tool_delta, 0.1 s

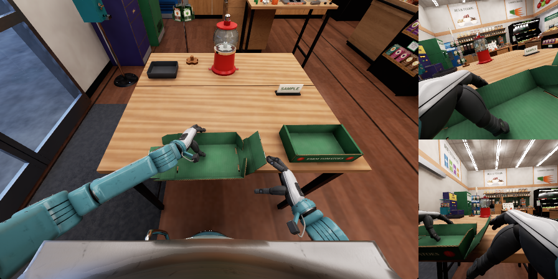R 184 506 218, -67 55 50, 29 -43 85, 96, tips 15 -12 123, 21 109 123, 4 106 126. L -28 534 374, 51 83 24, 2 27 -96, 95, tips 19 5 124, 22 -106 124, 4 -106 125. Base. Head 0 54. Camera 1423, 0 81 59, 100 0 0

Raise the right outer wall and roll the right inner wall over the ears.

R524514518495494494500t500500500i501500500 L493503509501498501501t490501500i500500500m500500500 B500500500
